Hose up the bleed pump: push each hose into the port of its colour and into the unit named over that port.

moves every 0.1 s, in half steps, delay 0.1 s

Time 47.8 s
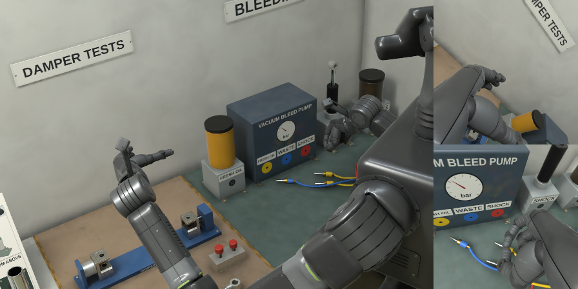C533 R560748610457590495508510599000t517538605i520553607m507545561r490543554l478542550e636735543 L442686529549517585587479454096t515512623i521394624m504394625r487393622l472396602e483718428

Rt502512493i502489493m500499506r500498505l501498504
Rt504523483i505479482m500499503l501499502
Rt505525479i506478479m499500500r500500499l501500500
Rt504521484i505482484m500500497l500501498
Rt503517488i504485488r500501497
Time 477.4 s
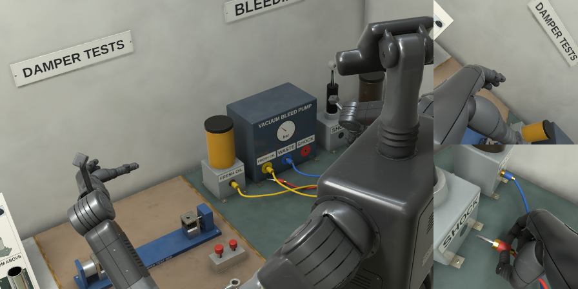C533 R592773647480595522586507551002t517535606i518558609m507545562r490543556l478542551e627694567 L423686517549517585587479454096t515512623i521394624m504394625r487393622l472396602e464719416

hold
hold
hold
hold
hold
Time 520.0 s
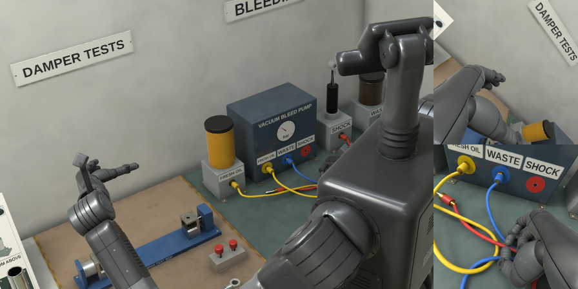C533 R562782609462591481456500590000t518541605i519557607m506545563r490543556l478542551e638686564 L423686517549517585587479454096t515512623i521394624m504394625r487393622l472396602e464719416

hold
hold
hold
hold
hold
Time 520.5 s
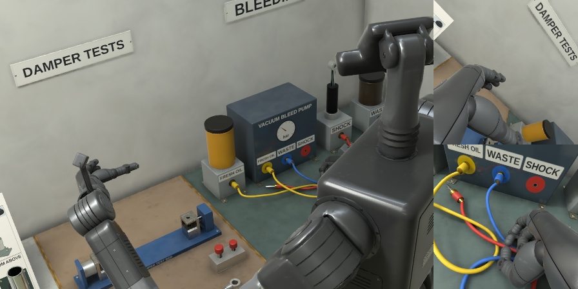C533 R562782609462591481456500590000t518541605i519557607m506545563r490543556l478542551e638686564 L423686517549517585587479454096t515512623i521394624m504394625r487393622l472396602e464719416

hold
hold
hold
hold
hold
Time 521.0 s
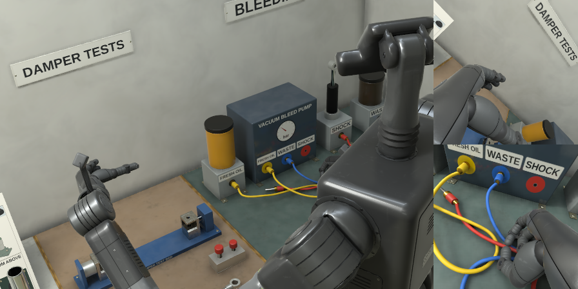C533 R562782609462591481456500590000t518541605i519557607m506545563r490543556l478542551e638686564 L423686517549517585587479454096t515512623i521394624m504394625r487393622l472396602e464719416

hold
hold
hold
hold
hold
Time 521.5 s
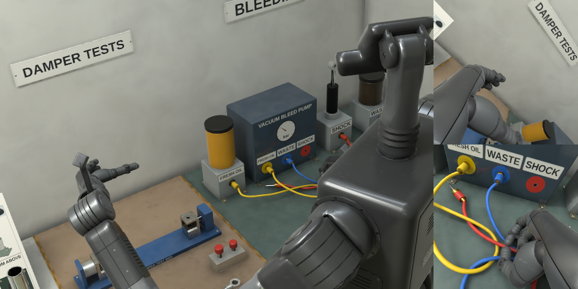C533 R562782609462591481456500590000t518541605i519557607m506545563r490543556l478542551e638686564 L423686517549517585587479454096t515512623i521394624m504394625r487393622l472396602e464719416

hold
hold
hold
hold
hold
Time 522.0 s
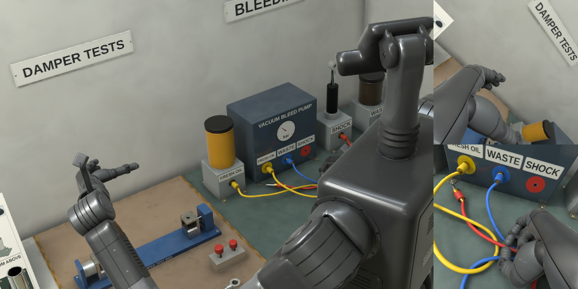C533 R562782609462591481456500590000t518541605i519557607m506545563r490543556l478542551e638686564 L423686517549517585587479454096t515512623i521394624m504394625r487393622l472396602e464719416

hold
hold
hold
hold
hold
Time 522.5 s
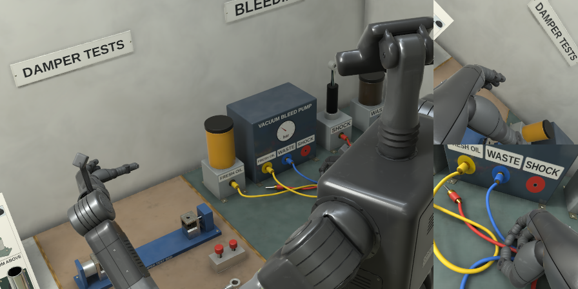C533 R562782609462591481456500590000t518541605i519557607m506545563r490543556l478542551e638686564 L423686517549517585587479454096t515512623i521394624m504394625r487393622l472396602e464719416

hold
hold
hold
hold
hold
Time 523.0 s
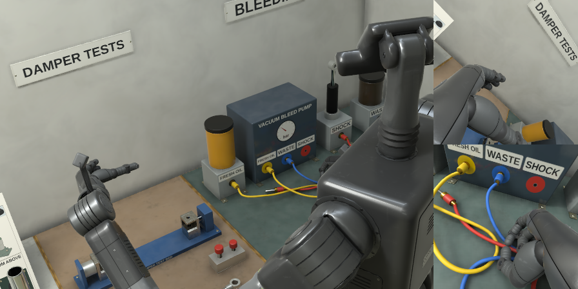C533 R562782609462591481456500590000t518541605i519557607m506545563r490543556l478542551e638686564 L423686517549517585587479454096t515512623i521394624m504394625r487393622l472396602e464719416

hold
hold
hold
hold
hold
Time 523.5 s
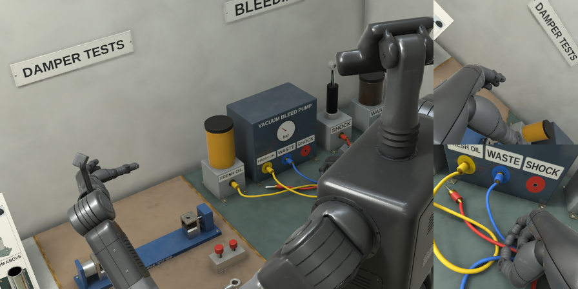C533 R562782609462591481456500590000t518541605i519557607m506545563r490543556l478542551e638686564 L423686517549517585587479454096t515512623i521394624m504394625r487393622l472396602e464719416

hold
hold
hold
hold
R502500498
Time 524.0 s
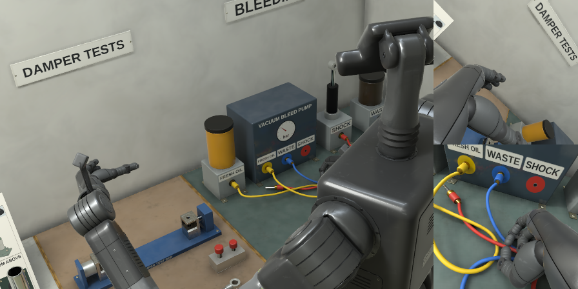C533 R562782609462591481456500590000t518541605i519557607m506545563r490543556l478542551e638686564 L423686517549517585587479454096t515512623i521394624m504394625r487393622l472396602e464719416

R502498498
R502492498
R502488498500496500500
R500486498500488500500
R500486498500478500500
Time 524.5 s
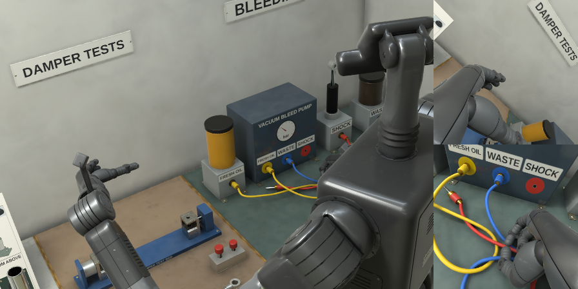C533 R562781609463591480453500588000t518541605i519557607m506545563r490543556l478542551e637683565 L423686517549517585587479454096t515512623i521394624m504394625r487393622l472396602e464719416

R502488498500474500500
R504490498500472500500
R507494495500472500500i502490495e487490510
R505494495500472500500
R505498493500472498500t501510495
